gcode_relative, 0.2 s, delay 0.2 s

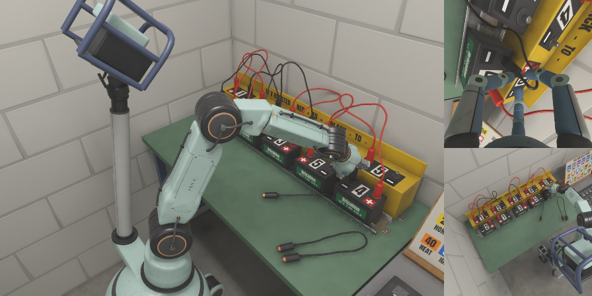R 585 -165 176, 66 5 -75, 75 -4 65, 25, tips 0 -15 143, 20 12 145, -19 13 145. Base. Camera -265 -625 949, 45 65 -61, 80 -60 -5

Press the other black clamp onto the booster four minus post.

G91 G1 X-44.2 Y16.4 Z10.3 A-0.2 B8.7 C-2.9 S41.2
M100 (thumb) 0.0 -5.0 1.1
M100 (index) 2.4 1.5 0.1
M100 (middle) -3.0 1.1 0.1
